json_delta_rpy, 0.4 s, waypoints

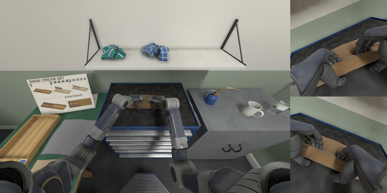R 565 -53 982, 8 33 -94, 100 -5 7, 55, tips 15 12 124, 21 81 125, 4 82 126, -13 82 122, -28 83 109. L 574 41 982, 5 -34 -94, -100 5 -7, 54, tips 15 -12 124, 21 -81 125, 4 -82 125, -12 -82 122, -27 -84 109. Base. Head 0 46. Camera 115 1 1548, 70 0 -72, 0 -100 0

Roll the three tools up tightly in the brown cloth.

{"right": {"position": {"x": 4.0, "y": 0.5, "z": -0.1}, "rotation": {"roll": 0.0, "pitch": 0.1, "yaw": 0.0}, "grip": 0.41, "thumb": {"thumb_x": 0.1, "thumb_y": 7.6, "thumb_z": 0.0}, "index": {"index_x": 0.0, "index_y": -8.9, "index_z": 0.0}, "middle": {"middle_x": 0.0, "middle_y": -9.5, "middle_z": 0.0}, "ring": {"ring_x": 0.0, "ring_y": -9.9, "ring_z": 0.2}, "little": {"little_x": 0.0, "little_y": -10.7, "little_z": 0.0}}, "left": {"position": {"x": 1.1, "y": 0.2, "z": 0.3}, "grip": 0.40, "thumb": {"thumb_x": 0.0, "thumb_y": -7.5, "thumb_z": 0.0}, "index": {"index_x": 0.0, "index_y": 8.9, "index_z": 0.0}, "middle": {"middle_x": 0.0, "middle_y": 8.5, "middle_z": 0.0}, "ring": {"ring_x": 0.0, "ring_y": 9.9, "ring_z": 0.0}, "little": {"little_x": 0.0, "little_y": 6.4, "little_z": 0.0}}, "base": {"forward": -0.1, "left": 0.0, "turn_left": 0.0}}
